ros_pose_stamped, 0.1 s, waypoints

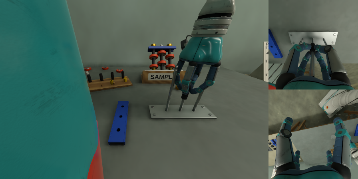R 447 -184 368, 0 0 -100, 0 100 0, 126, tips 0 -73 123, 72 0 123, 0 72 123, -72 0 123. L 372 184 92, -1 0 -100, 98 21 -1, 15, tips 0 13 124, 16 0 123, 0 -16 123, -13 0 123. Base. Head 58 30. Camera 125 77 216, 46 74 -50, 85 -53 0
right_pose: {position: {x: 0.4473, y: -0.1843, z: 0.3677}, orientation: {x: 0.000, y: -1.000, z: 0.000, w: 0.001}}
right_gripper: {position: 0.1261}
right_thumb: {thumb_x: 0.0000, thumb_y: -0.0726, thumb_z: 0.1232}
right_index: {index_x: 0.0724, index_y: 0.0000, index_z: 0.1233}
right_middle: {middle_x: 0.0000, middle_y: 0.0724, middle_z: 0.1233}
right_ring: {ring_x: -0.0724, ring_y: 0.0000, ring_z: 0.1233}
left_pose: {position: {x: 0.3719, y: 0.1842, z: 0.0919}, orientation: {x: -0.630, y: -0.777, z: 0.002, w: 0.004}}
left_gripper: {position: 0.0152}
left_thumb: {thumb_x: 0.0000, thumb_y: 0.0130, thumb_z: 0.1236}
left_index: {index_x: 0.0164, index_y: 0.0000, index_z: 0.1232}
left_middle: {middle_x: 0.0000, middle_y: -0.0156, middle_z: 0.1228}
left_ring: {ring_x: -0.0126, ring_y: 0.0000, ring_z: 0.1226}
base: {forward: 0.0000, left: 0.0000, turn_left: 0.000}
head: {pan: 1.013, tilt: 0.521}

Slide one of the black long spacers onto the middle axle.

right_pose: {position: {x: 0.4469, y: -0.1840, z: 0.3679}, orientation: {x: 0.000, y: -1.000, z: 0.000, w: 0.000}}
left_pose: {position: {x: 0.3723, y: 0.1842, z: 0.1411}, orientation: {x: -0.633, y: -0.774, z: 0.002, w: 0.003}}
left_gripper: {position: 0.0259}
left_thumb: {thumb_x: 0.0000, thumb_y: 0.0200, thumb_z: 0.1226}
left_index: {index_x: 0.0186, index_y: 0.0000, index_z: 0.1231}
left_middle: {middle_x: 0.0000, middle_y: -0.0189, middle_z: 0.1228}
left_ring: {ring_x: -0.0186, ring_y: 0.0000, ring_z: 0.1226}
base: {forward: 0.0000, left: 0.0000, turn_left: -0.001}
head: {pan: 1.007, tilt: 0.521}
